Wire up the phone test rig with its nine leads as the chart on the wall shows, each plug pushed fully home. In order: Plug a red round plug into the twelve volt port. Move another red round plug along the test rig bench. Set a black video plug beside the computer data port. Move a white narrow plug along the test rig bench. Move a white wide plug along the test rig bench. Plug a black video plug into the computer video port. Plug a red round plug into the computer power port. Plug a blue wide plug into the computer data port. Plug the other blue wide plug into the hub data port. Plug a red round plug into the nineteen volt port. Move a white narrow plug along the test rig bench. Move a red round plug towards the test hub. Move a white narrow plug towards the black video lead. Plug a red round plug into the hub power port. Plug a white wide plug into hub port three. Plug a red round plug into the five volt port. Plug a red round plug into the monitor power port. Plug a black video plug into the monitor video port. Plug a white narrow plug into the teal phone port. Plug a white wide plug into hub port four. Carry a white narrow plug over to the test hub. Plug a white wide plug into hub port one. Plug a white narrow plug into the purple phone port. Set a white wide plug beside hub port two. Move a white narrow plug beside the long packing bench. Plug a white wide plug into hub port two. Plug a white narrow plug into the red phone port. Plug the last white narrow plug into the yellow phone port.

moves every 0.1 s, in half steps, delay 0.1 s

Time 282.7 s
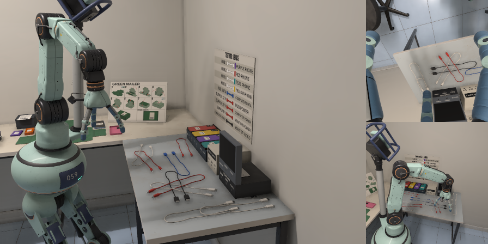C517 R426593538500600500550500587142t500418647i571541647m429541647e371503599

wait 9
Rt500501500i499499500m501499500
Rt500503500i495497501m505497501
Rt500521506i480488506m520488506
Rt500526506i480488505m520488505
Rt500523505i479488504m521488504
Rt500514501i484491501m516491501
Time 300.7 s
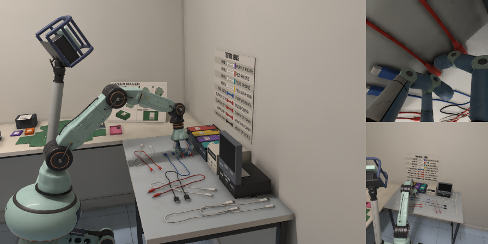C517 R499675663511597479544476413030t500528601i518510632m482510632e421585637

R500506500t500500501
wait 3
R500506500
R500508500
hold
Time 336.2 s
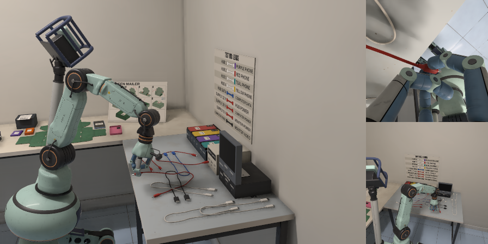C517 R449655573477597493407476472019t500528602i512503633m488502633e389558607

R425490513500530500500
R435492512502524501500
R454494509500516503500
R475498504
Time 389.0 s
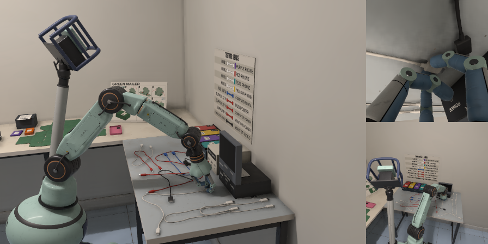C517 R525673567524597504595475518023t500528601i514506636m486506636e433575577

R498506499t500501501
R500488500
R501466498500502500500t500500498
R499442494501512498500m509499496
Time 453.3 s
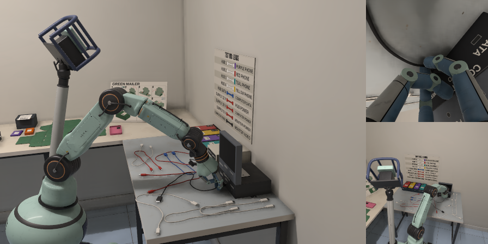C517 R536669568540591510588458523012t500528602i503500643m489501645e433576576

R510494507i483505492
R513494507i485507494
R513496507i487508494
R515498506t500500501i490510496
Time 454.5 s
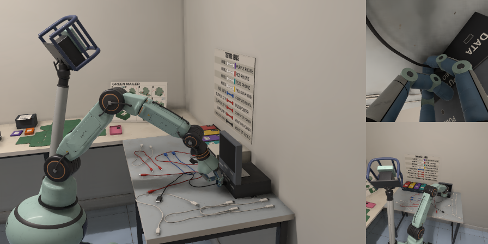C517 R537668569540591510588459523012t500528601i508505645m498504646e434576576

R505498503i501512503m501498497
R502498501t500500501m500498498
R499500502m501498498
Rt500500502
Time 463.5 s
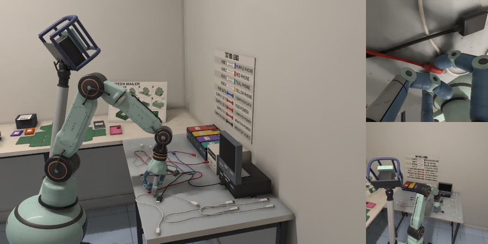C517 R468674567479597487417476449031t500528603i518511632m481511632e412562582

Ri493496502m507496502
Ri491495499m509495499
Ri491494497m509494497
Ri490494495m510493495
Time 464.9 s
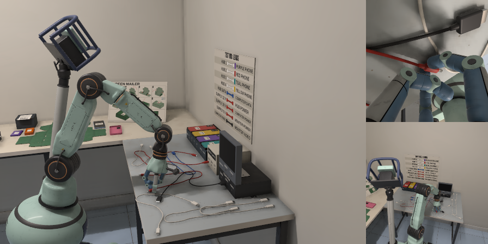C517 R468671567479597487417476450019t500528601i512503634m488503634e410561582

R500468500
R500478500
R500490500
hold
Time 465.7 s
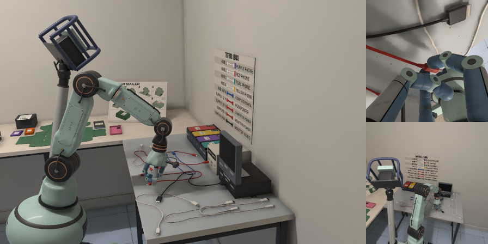C517 R469662567479597487417476449019t500528601i512502634m488503634e406559583

R560476482500452500500
R570488479500436500500
R567496479500430500500
R561500480500426500500
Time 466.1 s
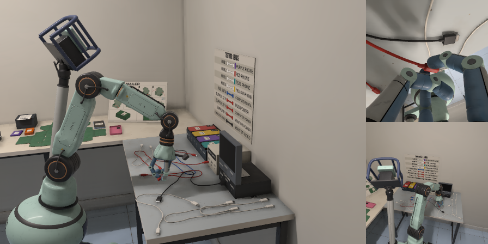C517 R481658563485597481442476423019t500528601i512502634m488503634e412562582

R560504479500424500500
R557504479501424498500
R556502481501424498500
R552502483500424497500
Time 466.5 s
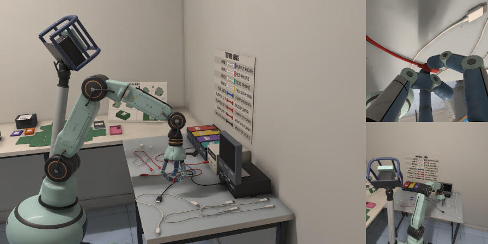C517 R494658559497597476492476403019t500528601i512502634m488503634e417564581

R552502483500424497500
R551500480501422498500
R551502480500424500500
R553502481500424500500
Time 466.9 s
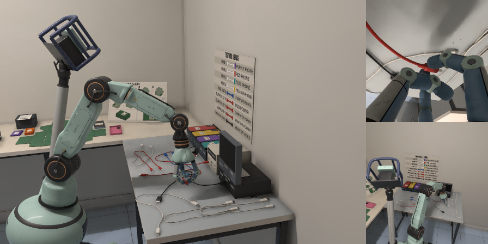C517 R506658555511597479546477414019t500528601i512502634m488503634e420566579

R554502480501422498500
R554502480501422498500
R555502478500424497500
R561502477500424497500
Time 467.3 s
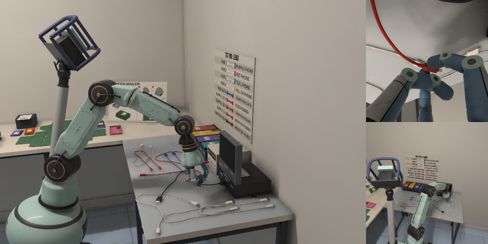C517 R518659551520597489585477453019t500528601i512502634m488502634e426570575

R564502477501426498500
R565502475500428500500
R564504477500434500500
R552504483501450498500
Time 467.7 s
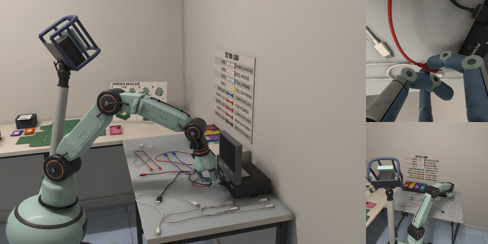C517 R532659546523597501597477504019t500528601i512503634m488502634e438581568

R537502487500468497500
R517500493500484497500
hold
hold
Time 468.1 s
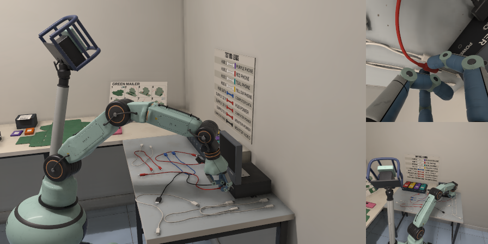C517 R538660544523597506594476524019t500528601i512503634m488502634e442586565

hold
hold
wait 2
R501504508
R502512518501496498500
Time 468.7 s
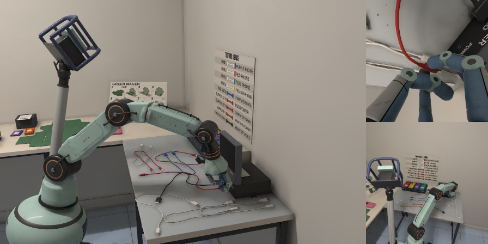C517 R538660544523597506594476524019t500528601i512503634m488502634e442585566

R499520529501494496500
R498526538501492491500
R500530542503490490500
R503530537501490491500
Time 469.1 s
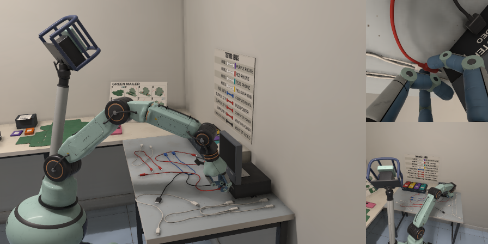C517 R538664551527596508592471529019t500528601i512503634m488502634e440583569

R508526520502494494500
R509520509
R506512502
hold
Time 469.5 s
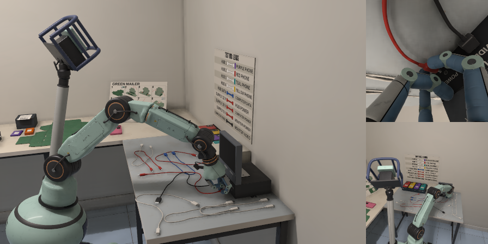C517 R540670555530595510589468532019t500528601i512503634m488502634e441584570

hold
hold
R509500501500500497500t500500501
R515498503501500496500
R515500503
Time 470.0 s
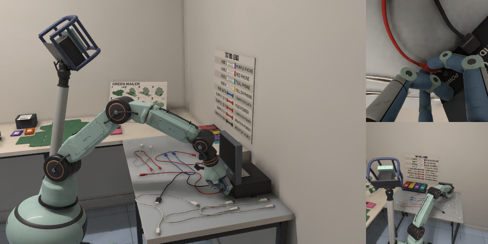C517 R541669555532594510589467532019t500528602i512503634m488502634e442585569

R512500501t500500498
R510500503
R510500503
R509500501501500491500
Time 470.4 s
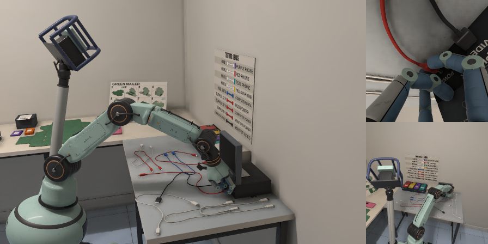C517 R544669556532594511589466531019t500528600i512502634m488501634e443586569

R506500502503500485500
R506498502504500484500
R507498500504500484500
hold
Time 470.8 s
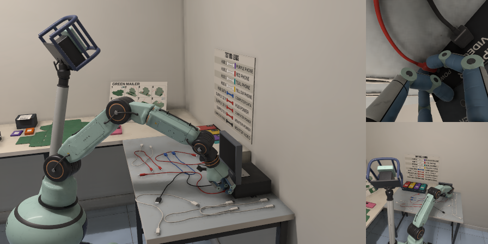C517 R545669556541590513585457531019t500528600i512501634m488499633e440583569

hold
hold
Ri490500501m511501501
Ri487499497m513500497
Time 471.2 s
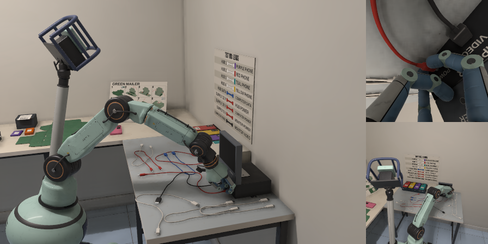C517 R545669556543589513584455530019t500528600i512501634m489499633e440583569

hold
hold
Rt500500501
hold
Rt500500502
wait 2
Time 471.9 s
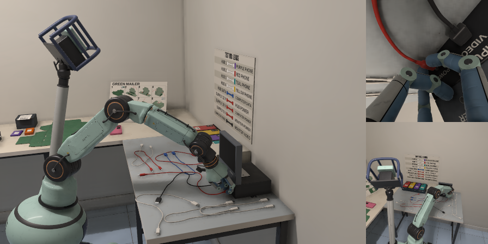C517 R545669556543589513584455530018t500528602i512500637m489498636e440583569

R504500501500500497500
R507498500502500494500
R510496500502500494500
R512498501502500494500
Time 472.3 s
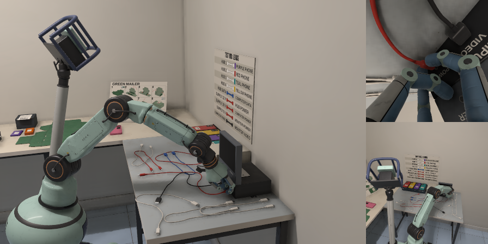C517 R546669556546588514583452530018t500528602i512499636m489497635e440582569

R510500503500500493500
R510500503500500493500
R509500501501500496500
hold
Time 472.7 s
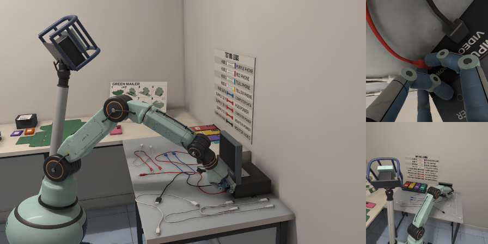C517 R547668556550586515580448530018t500528602i512498636m490497635e439582569

Rt500500497
Rt500499495
hold
Rt500499498
R504500501t500500501
R500500500
R497500498
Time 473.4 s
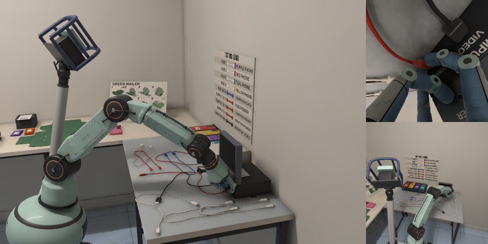C517 R547668556550585515580448530018t500527598i512498636m490497635e439582569

R497500498
hold
hold
Rt500501504i507504502m491505504
Ri510508503m489509505
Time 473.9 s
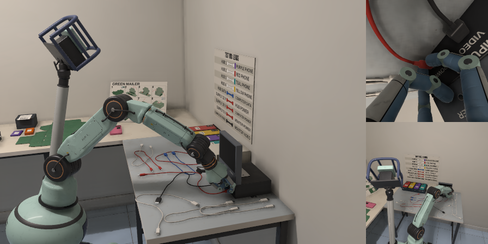C517 R547668556550585515580448530018t500528600i513500637m489499636e439582569

Ri509510503m488511506
R500500500t500500499i511510503m488511505
Ri505503502m488513505
Ri502500501m488515505
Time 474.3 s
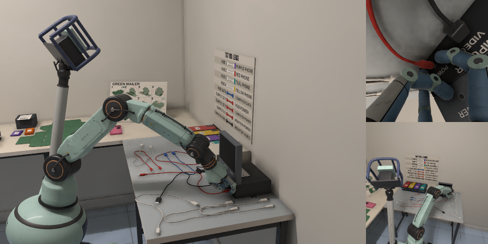C517 R546668556550585515580448529036t500528601i525511641m477506641e439581569

Ri499498500m489516503
Rm491516503
Rt500500501i499499500m495516503
Rm499515502
Rt500500502m503513502
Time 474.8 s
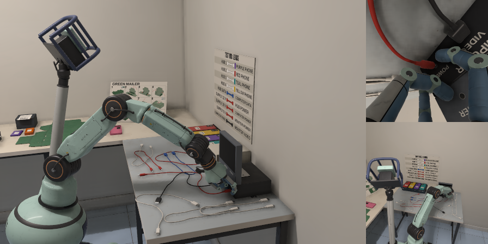C517 R546668556550585515580448529038t500528601i523509641m473509642e438581569

Rt500500501m507512501
Rm509510501
R498500503500500503500m510509500
R489498502500502507500m511508499
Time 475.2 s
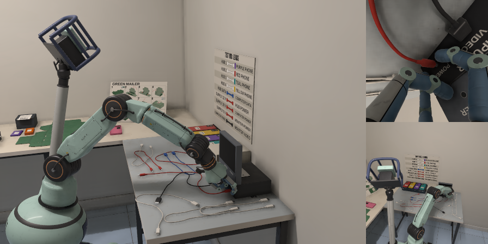C517 R546668555550586514581448528035t500528602i523508641m479510642e438581569

R478496499499506512500m507505498
R470496498498508516500m501498498
R471496496498508513500i498500502m496494501
R481498496499504509500i496501503m496495504
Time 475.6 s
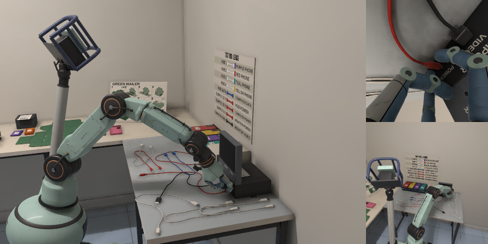C517 R540667555543590511587456524033t500528602i523509642m483512641e436579570

R491500499i495501503m499497503
Ri497501503m500500503
Ri498501502m500500502
Rm500501502
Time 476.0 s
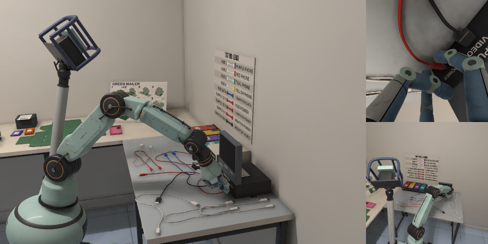C517 R539667554541591511588458523032t500528602i519510646m481510646e436579570

Ri492496501m508496501
Ri492496501
R498500499i491495499m509495499
Ri490494497m510494497
R500500500m508496498
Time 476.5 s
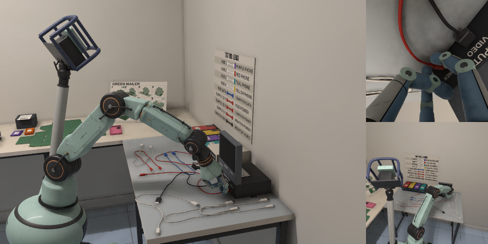C517 R539667554541591511588458523021t500528602i512507647m488506646e436579570

hold
hold
Rt500500498
hold
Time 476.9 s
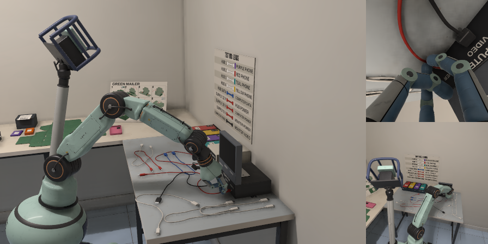C517 R539667554541591511588458523014t500528601i508504646m493504646e436579570

hold
R502500501
R504500501t500500501
R509500501
R510500503t500500501
R510500503t500500501
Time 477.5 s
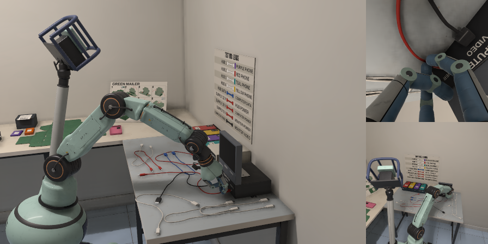C517 R540667555541591511588458523013t500528601i508501645m494501645e437580570

R510500503
R510498503i495502499
R512498504t500500498i491506498m504506499
R515498503i488509498m506510500
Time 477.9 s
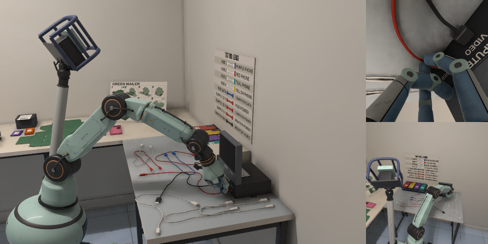C517 R541667555540591511588458523012t500528602i508498644m494498644e438580570

R516500504i488509497m508512499
R518500506m508512500
R518500506i488509496m509511499
R500502500t500500501m510511500
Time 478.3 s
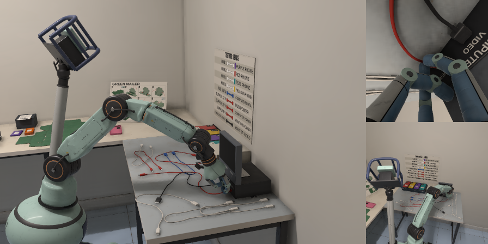C517 R542667555540591511588459523012t500528600i506498644m493498644e439582570

hold
Rt500500502i498504500m503503500
R508502503500500500500i496504499m504503498
Ri494505498m506504497
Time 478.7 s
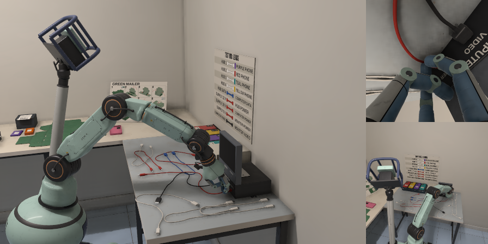C517 R541667555540591511588458523011t500528602i506500645m495500645e438581570

Rt500500498i492507498m507506496
R503500502i490509498m509508497
R499500502i490510498m511509496
R497500500
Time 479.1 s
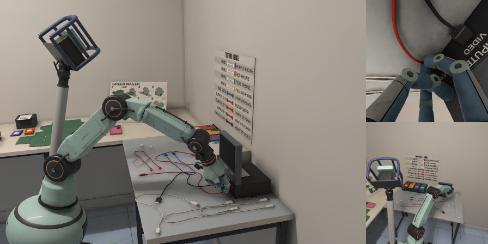C517 R541667555540591510588459523011t500528600i505502644m494502644e438580570

R500500500
Rt500500501i499498499m504497499
Rt500500502m503497500
Rm504496499
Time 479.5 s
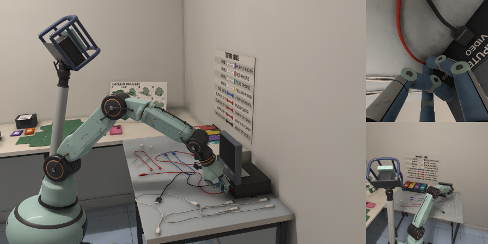C517 R541667555540591510588458523012t500528601i506503645m494504645e437580570

Rm506497498
R500500500i502503502m503499499
Rt500500498i509507501m492505500
Rm492505500
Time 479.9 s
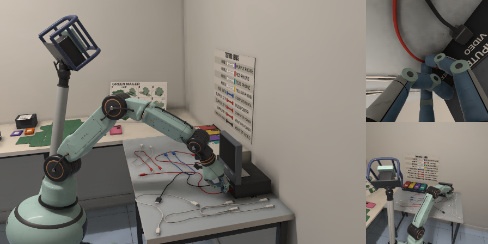C517 R541667555540591511588458523012t500528602i508502646m494502645e437580570

Ri508507500m492506500
Ri508507501m491506502
Rt500500501i504503501
Rm496503501
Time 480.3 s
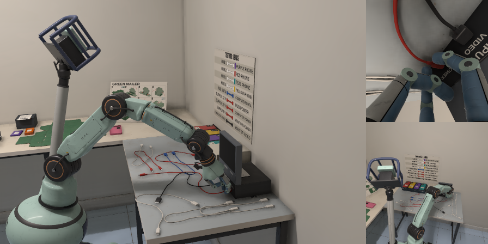C517 R541667555540591511588458523029t500528600i518511646m484509646e438580570

Rt500500501
Rt500500501i499499500
Rt500500501
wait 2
R494476498t500487514i502501490m498501490
R485454504500498500500t500460528i503502486m497502486
